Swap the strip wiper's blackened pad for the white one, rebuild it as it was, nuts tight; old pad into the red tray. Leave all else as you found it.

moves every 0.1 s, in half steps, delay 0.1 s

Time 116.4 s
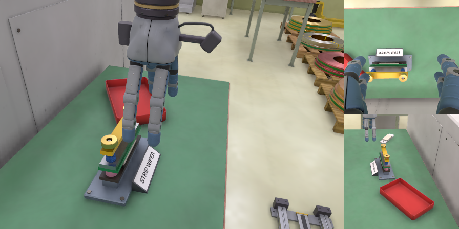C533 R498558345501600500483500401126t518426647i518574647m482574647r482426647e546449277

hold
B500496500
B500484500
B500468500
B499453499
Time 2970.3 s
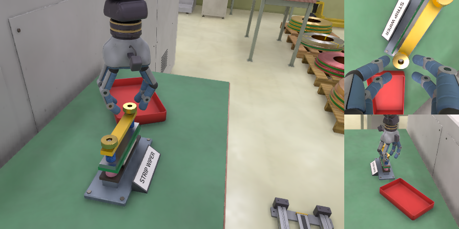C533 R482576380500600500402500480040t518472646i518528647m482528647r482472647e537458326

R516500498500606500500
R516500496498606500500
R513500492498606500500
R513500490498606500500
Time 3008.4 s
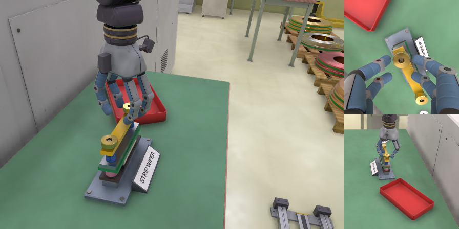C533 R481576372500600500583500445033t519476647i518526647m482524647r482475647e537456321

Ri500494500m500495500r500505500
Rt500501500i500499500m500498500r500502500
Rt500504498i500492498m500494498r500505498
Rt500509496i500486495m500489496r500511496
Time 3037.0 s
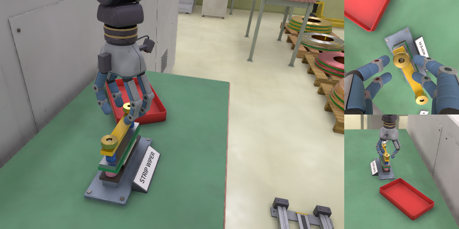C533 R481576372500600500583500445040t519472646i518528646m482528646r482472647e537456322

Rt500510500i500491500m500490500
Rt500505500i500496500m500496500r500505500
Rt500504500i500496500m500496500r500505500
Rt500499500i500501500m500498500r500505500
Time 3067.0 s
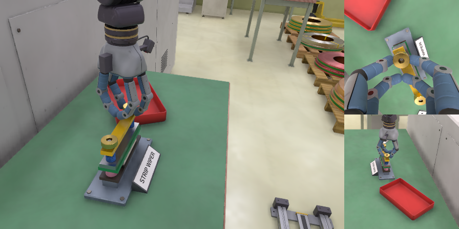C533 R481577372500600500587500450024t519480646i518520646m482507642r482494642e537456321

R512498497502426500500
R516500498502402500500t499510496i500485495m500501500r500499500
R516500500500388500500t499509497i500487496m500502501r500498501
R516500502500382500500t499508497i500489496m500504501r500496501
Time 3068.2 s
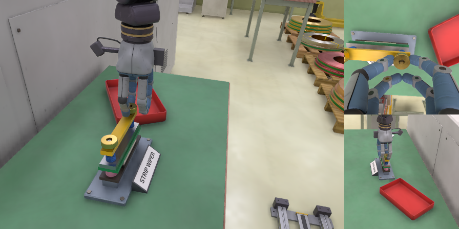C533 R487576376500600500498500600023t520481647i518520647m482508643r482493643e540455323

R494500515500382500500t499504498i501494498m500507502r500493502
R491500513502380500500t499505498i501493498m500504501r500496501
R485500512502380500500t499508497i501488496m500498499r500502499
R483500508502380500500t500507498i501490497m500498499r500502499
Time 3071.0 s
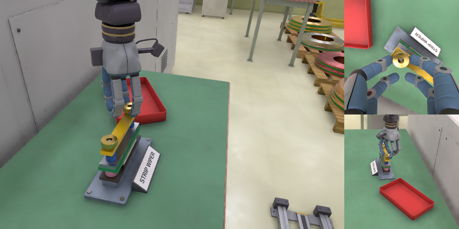C533 R479576374500600500536500407029t518477647i518522647m482514644r482487644e536457323

R500500516498610500500t500495500i500505500m500506500r500494500
R500500518498616500500t500493500i500506500m500510502r500489502
R504500518498618500500t500495500m500510502r500489502
R508500517500618498500t500499500m500508502r500491502
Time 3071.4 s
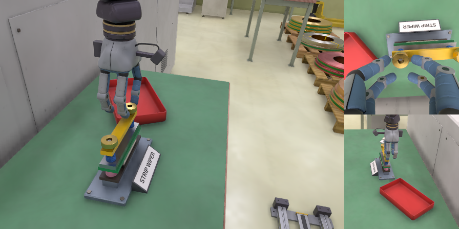C533 R479576378500600500459500409040t518471647i518527647m482523646r482478646e535458325

R514500515500618498500m500505501
R513502511500618500500
R515500508498620500500r500498500
R517500504498620500500
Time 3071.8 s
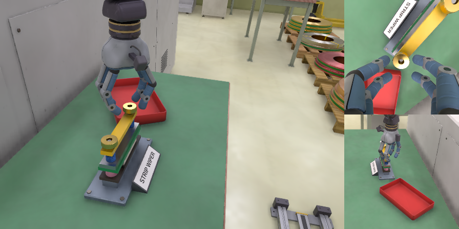C533 R481576380500600501409500459040t518472647i518528647m482527647r482473647e536458325

R518500502498618500500
R518500496500618500500
R517500494500618500500
R515500490500618500500
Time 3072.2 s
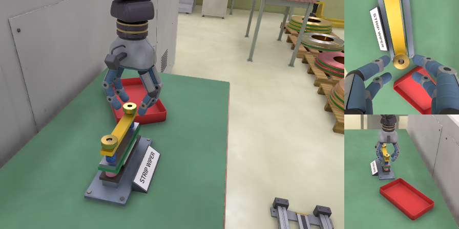C533 R485576380500600500409500540040t518472647i518528647m482527647r482472647e538457325

R513500488498618500500
R508500485498618500500
R507500487498594498500
R503500494500550498500
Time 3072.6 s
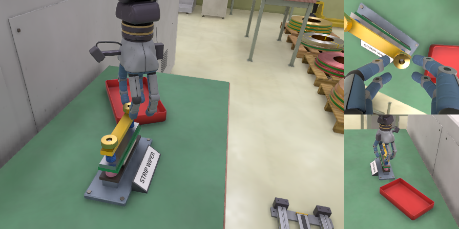C533 R487576377500600500473500596040t518472647i518528647m482527647r482472647e540456323

hold
R500500500
hold
Rt500505500i500496500m500496500r500503500
Rt500506500i500495500m500495500r500507500
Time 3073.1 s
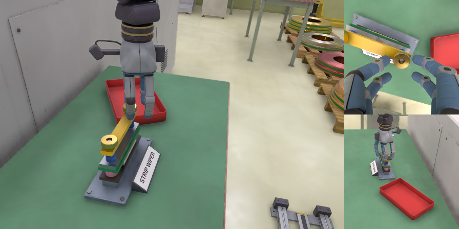C533 R488576377500600500479500598039t518473647i518527647m482527647r482472647e540455323

Rt500506500i500495500m500495500
Rt500506500i500495500m500495500
Ri500495500m500495500r500505500
Rt500504499i500495499m500496499r500504499
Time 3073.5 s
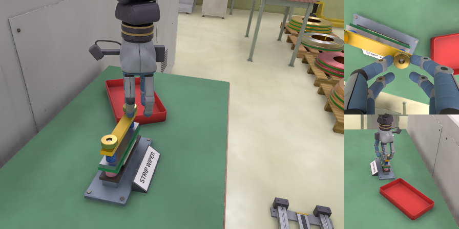C533 R488576377500600500479500598027t518479647i518522647m482521647r482479647e540455323

Rt500507497i500490497m500491497r500509497
Rt500512495i500484493m500486494r500514494
R500500500500496502500i500483494m500487495r500513495
R500500502500486502500t500513496i500482494m500490497r500510497
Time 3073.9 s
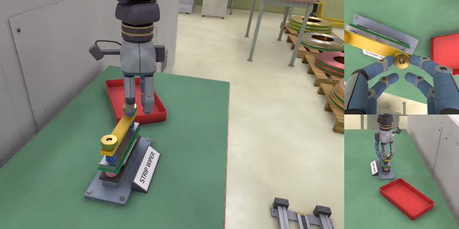C533 R488576377500600500478500598024t518481646i518521646m482508642r482491642e540455323

R498498504500468500500
R497500506500448500500t500512496i500483494m500498500r500502500
R495500509500428500500t500510496i500485495m500501500r500499500
R493500513500410500500t499507497i500489496m500504501r500496501
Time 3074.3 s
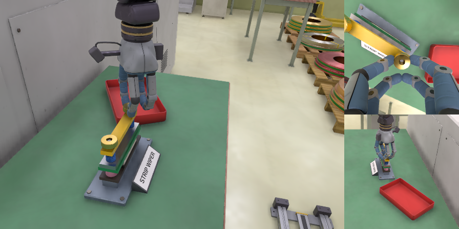C533 R487576378500600500454500589024t519481647i518521646m482507642r482493642e540456324

R489500513502396500500t499505498i500492498m500506502r500494502
R487500510502392500500i500493498m500506502r500494502
R485498508502392500500t499507498i500491497m500502501r500498501
R485500506500392500500t499510497i501487496m500497499r500503499
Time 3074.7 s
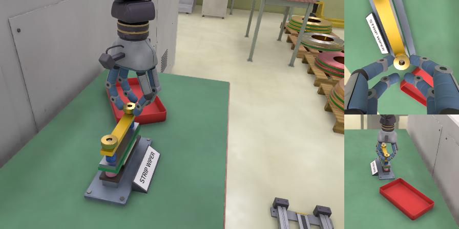C533 R485576380500600500404500529025t519480647i518521646m482513644r482487644e538457325

R484500500500392500500i501487496m500495499r500505499
R484500500502392502500t499511496i501487496m500495498r500505498
R484500498502392502500i501487496r500503499
R485500494500392500500t499508497i501490497m500502500r500498500
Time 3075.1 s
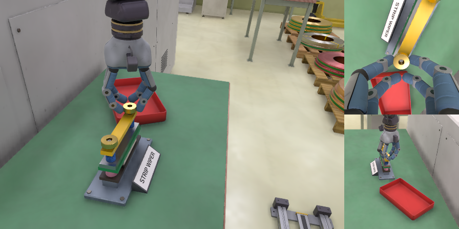C533 R482576379500600500410500455023t519481647i518520646m482508643r482492642e536458326

R485498492500392500500t499507498i501491498r500496502
R486500487500392502500t499507498i501493498m500505502r500495502
R490500485502392502500i501492498
R490500485502392502500i501493498m500502501r500499500
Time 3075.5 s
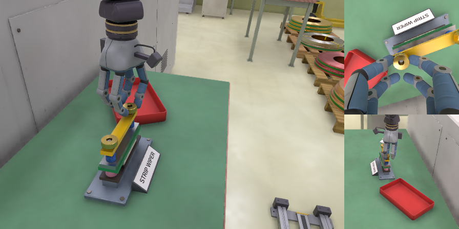C533 R480576378500600500456500410025t519479647i518520647m482511644r482489644e535458325

R496500482502392500500t499507498i501494498m500502501r500499501
R500500482500392500500i501493498m500501500r500499500
R502500484500402500500t499508498i501492498m500499500r500501500
R505500487500420500500i501492498m500499500
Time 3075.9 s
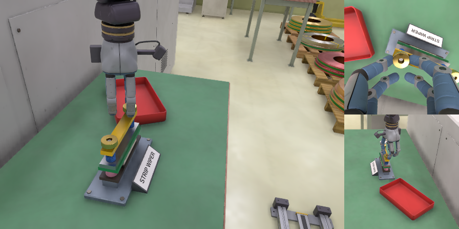C533 R479576374500600500537500407025t519479647i518521647m482513644r482487644e536457323

R503500492500446500500i501492497
R504500496500474500500i501493498r500499500
Rt500506498i501495498m500502501r500497501
Rt500505498i501496499m500504501r500496501
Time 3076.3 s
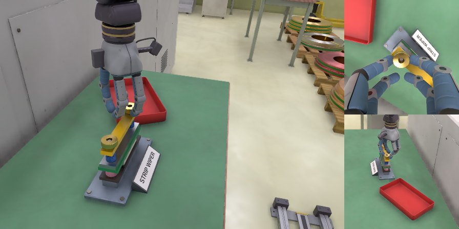C533 R480576373500600500558500419025t518479647i518520647m482513645r482487645e536457322

Rt500504498i501497499r500496501
R500500500500504500500t500502499i501498499m500501500r500499500
R500500500500510500500t500501500i500499500m500497499r500502499
R498500502500520500500t500500501i500501500m500498499r500502499
R496500504500534500500
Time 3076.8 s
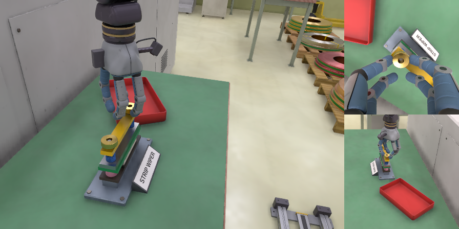C533 R480576373500600500555500416027t519478647i518521647m482514645r482486645e536457322

R497500508500560500500t500500499i500502500m500501500r500499500
R498500514498588500500t500499499m500502500
R500500516498608500500t500496499i500505500m500506501r500494501
R500500518498614500500t500493499i500508500m500512501r500489501
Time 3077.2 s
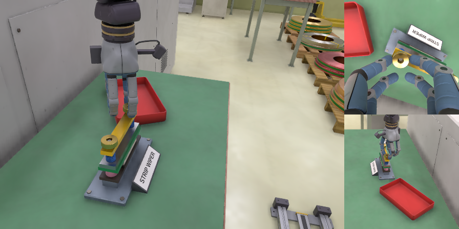C533 R479576375500600500510500400030t518477647i518523647m482514645r482486644e535458324

R504500516500616500500t500495500i500506500m500512502r500488502
R508502517500616498500i500503500
R512500513498616498500m500505501r500495501
R514500513498616500500
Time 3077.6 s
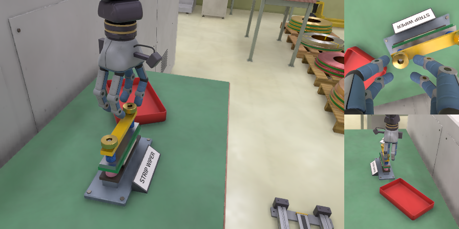C533 R480576379500600500435500424042t518471647i518529647m482526646r482474646e536458325

R515498508500616500500t500501500i500499500
R517500506500616500500m500501500r500499500
R518500502500616500500
R518502498498616500500
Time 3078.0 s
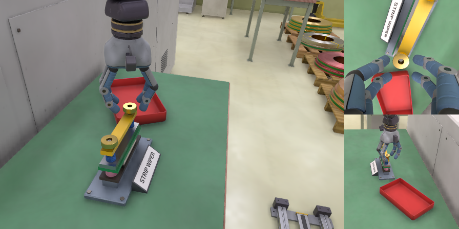C533 R483576380500600500400500496040t518472647i518528647m482527647r482473646e537458326

R515500494498616500500
R515500492498616500500
R513500488500616498500
R511500487500616498500
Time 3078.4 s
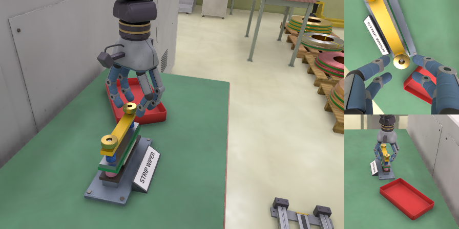C533 R486576379500600500422500562040t518472647i518528647m482528647r482472646e539457325

R506500483500616500500
R504500481498616500500
R500502482498616500500
R498500484498616500500
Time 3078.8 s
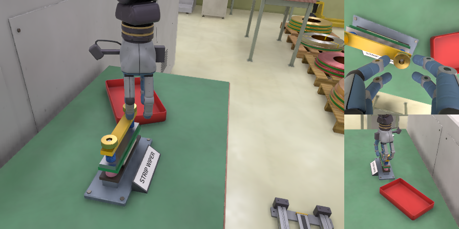C533 R488576376500600500501500600040t518472647i518528647m482528647r482472646e540455322

R494500485500616500500
R490500485500616500500
R486500487500616500500
R485500490498616500500
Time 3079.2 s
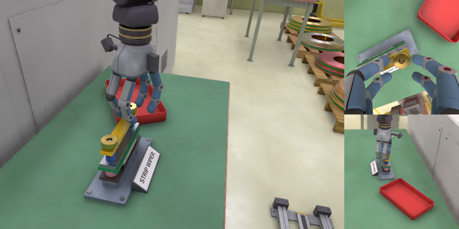C533 R486576372500600500573500568040t518472647i518528647m482528647r482472646e540455321

R483500494498616500500
R483500496498616500500
R482500500498616500500
R482500504498616498500
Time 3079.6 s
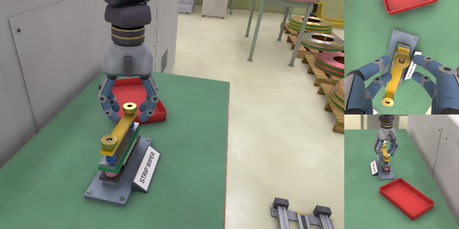C533 R483576371500600500600500503040t518472647i518528647m482528647r482472646e538455321

R487500506500592498500
R494500503500548500500
hold
R500500500500502500500
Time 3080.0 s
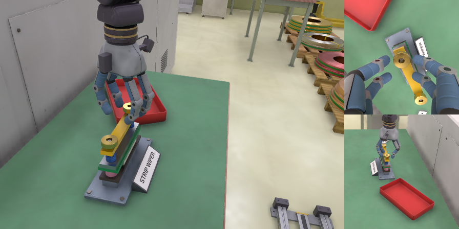C533 R481576372500600500583500445040t518472647i518528647m482528647r482472646e537456322

R500500500
hold
hold
Rt500505499i500496500m500496500r500503500
Rt500506499i500495500m500495500r500505500
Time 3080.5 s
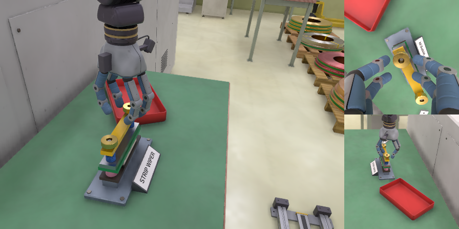C533 R481576372500600500583500444040t518472647i518528647m482528647r482472646e537456322

Rt500506500i500495500m500495500
Rt500505500i500495500m500495500r500505500
Rt500504500i500495500m500495500r500505500
Rt500500499i500495500m500495500r500505500
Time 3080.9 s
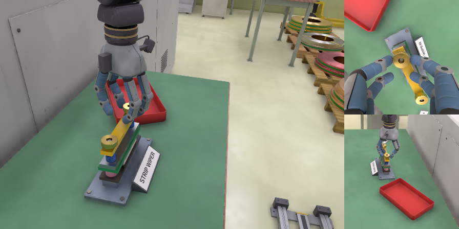C533 R481576372500600500583500445028t518478647i518522647m482522647r482478646e537456322

Rt500503499i500496499m500497499r500503499
Rt500508497i500490496m500492497r500508497
Rt500513496i500484494m500487495r500513495
Ri500484494m500487495r500512495
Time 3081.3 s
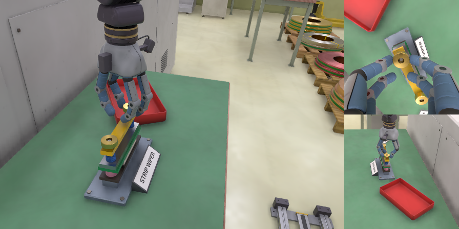C533 R481576372500600500583500445025t518479646i518521647m482516645r482484645e537456322

R500500500500494500500t500513496i500483494r500509497
R502500498500486500500
R506500497500470500500r500502500
R508500497500450500500m500498500
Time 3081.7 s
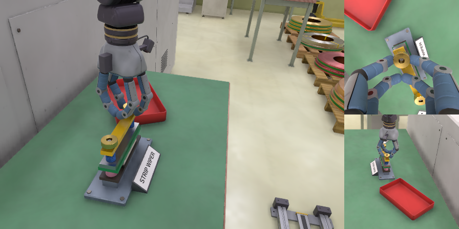C533 R481576372500600500587500450024t519480646i518520646m482507642r482493642e537456321

R512500497500426500500t500511496i500484494m500499500r500501500
R514500496500402500500i500486495m500500501r500499500
R516500500502388500500t499509497i500487495m500501500
R519500504502382500500i500487496m500502501r500498501
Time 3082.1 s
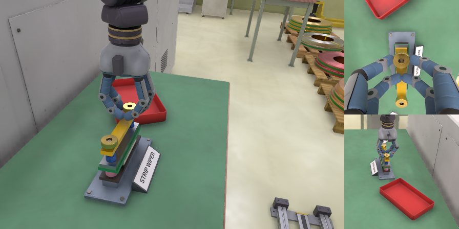C533 R483576371500600500600500504024t519480646i518521646m482507643r482492642e538455321

R517498508500380502500r500498501
R513498511500380500500m500501500r500499501
R512500513502382500500
R508500515502382500500
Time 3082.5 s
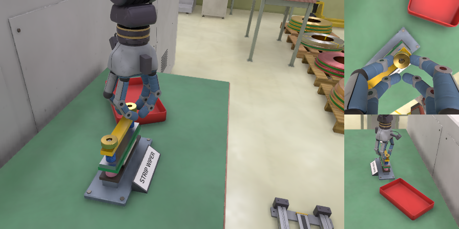C533 R487576373500600500565500576025t519480646i518521647m482508643r482491643e540455321

R508500515500380500500
R502500518500380500500t499508498i501487496m500501501r500499500
R500500518500380500500i501488496
R498500516500382500500i501488496
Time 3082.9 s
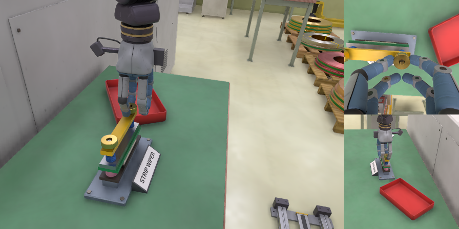C533 R488576376500600500488500599024t519481647i518521647m482509643r482490643e540456323

R492500515500382500500t500507497i501489496m500501500r500498500
R489500513502380500500t500507498i501490497m500502501r500498501
R485500512502380502500t500505498i501491497m500503501r500497501
R483500508500380502500t499507498i501489497m500501500r500499500
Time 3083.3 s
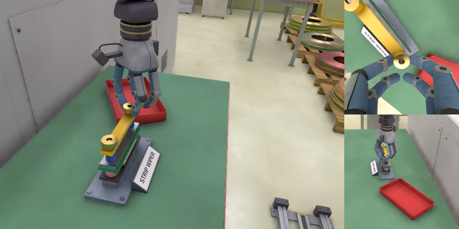C533 R486576379500600500419500558025t519480647i518521647m482510644r482489644e538457325

R483500506500382500500i501488496m500499499r500501499
R482500502502382500500t499509497i501487496m500497499r500503499
R482498498502382502500t499510497i501487496m500497499r500504499
R481498496502380502500i501487496m500497499
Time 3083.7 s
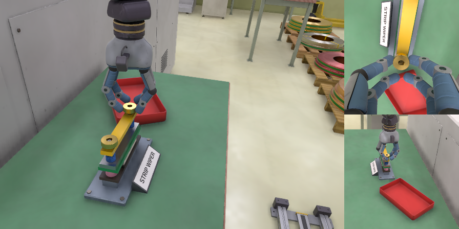C533 R482576380500600500402500480024t519480647i518520646m482510643r482489643e537458326

R485500490502380500500t499509497i501489496m500500499r500500501
R485500490502380500500i501490497m500501500r500499501
R490500485500382500500t499508497i501491497m500503501r500497501
R490500485500382502500t499507498i501492498m500504502r500497501
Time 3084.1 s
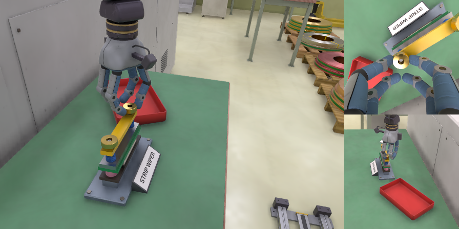C533 R480576378500600500449500414024t519479647i518520646m482509643r482490644e535458325

R496500482500382502500t500506498i501494498m500505502r500495501
R500500480502380500500t500507498i501492498m500502501r500498501
R502500482502392500500t500509497i501490497m500499499r500501499
R505500487500416500500t499511496i501488496m500495498r500504498
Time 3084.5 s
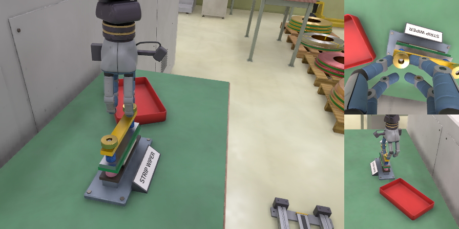C533 R479576375500600500528500404025t519479647i518520647m482513644r482487645e536457323

R505500491500446500500i501487496r500505498
R504500496500474500500i501486496m500496499
Rt500511496i501486495
Ri501488496
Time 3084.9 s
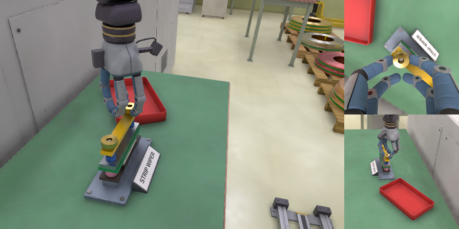C533 R480576373500600500558500419024t518479647i518519646m482508643r482491643e536457322

Rt500510496i501489496m500501500r500499500
R500500500500504500500t500505498i501494498m500501500r500499500
R498500502500510500500t499500500i500500501m500501500r500499500
R498498502500520500500i500501500
R496498504500534500500t500499500m500501500r500499500
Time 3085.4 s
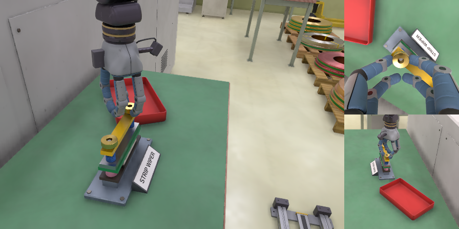C533 R479576373500600500555500416026t519478647i518521647m482508643r482491643e536457322

R497500508500560500500i500501499
R498502514500588500500t500499499m500502500r500498500
R500500516498606500500t500496500i500505500m500506501r500494501
R500500516498612500500t500493500i500507501m500514503r500486503
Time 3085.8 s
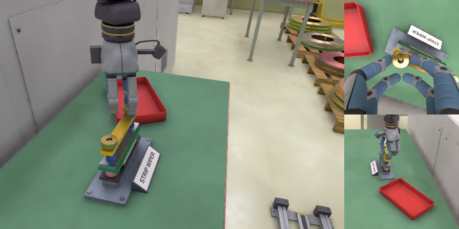C533 R479576375500600500510500400029t519477647i518522646m482510643r482490643e535458324

R504500518498614500500t500495500i500506500m500515503r500486503
R508502517500614500500t500498500m500513503r500488503
R512500515500616500500
R513500511498616498500m500504501r500496501
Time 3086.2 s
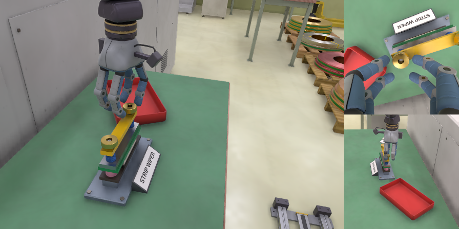C533 R480576379500600500436500423040t519471647i518528647m482525646r482475646e536458325

R515500508498614498500
R515502504500614500500
R516500502500614500500m500501500r500499500
R518500498498614500500
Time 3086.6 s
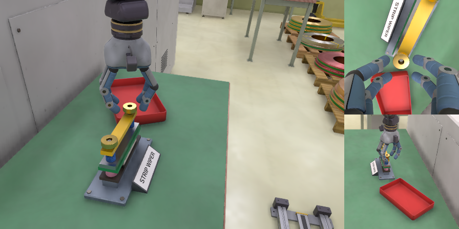C533 R482576380500600500401500483040t519472647i518528646m482527647r482473647e537458326

R518500496498614500500
R515500492500614500500
R513500488500614500500
R511500487500614500500
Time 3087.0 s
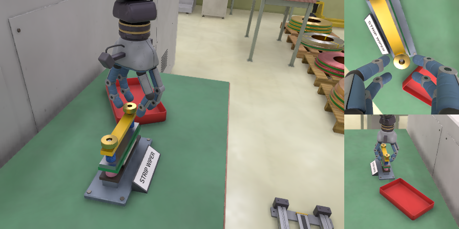C533 R486576379500600500426500567040t519472647i518528646m482528647r482472647e539456324

R507500489498592500500
R503500494498548500500
R500500498500514500500
R500500500
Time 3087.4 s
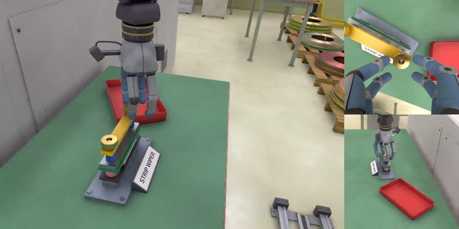C533 R487576377499600500468500595040t519472647i518528646m482528647r482472647e540456324

R500500500
hold
Rt500504500i500497500m500497500r500503500
Rt500505500i500493500m500495500r500505500
Rt500505500i500490500
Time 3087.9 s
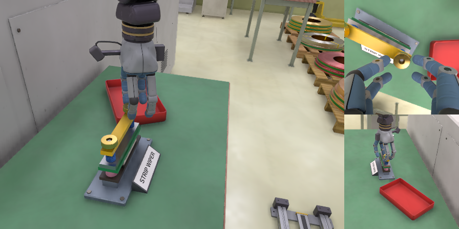C533 R488576377500600500468499595038t519473647i518527646m482527647r482473647e540455323

Rt500505500i500495500m500495500r500505500
Rt500505500i500501500m500495500r500505500
Rt500505500i500501500m500495500r500505500
Rt500504499i500492498m500495499r500505499
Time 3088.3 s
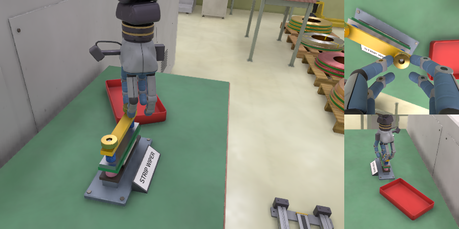C533 R488576377500600500468499595028t519479647i518523647m482520647r482480647e540455323

Rt500507497i500486496m500491497r500509497
R500500502500496500500t500505497i500488497m500494497r500506497
R500500502500486500500t500508497i500487497m500494498r500506498
R498500504500468500500
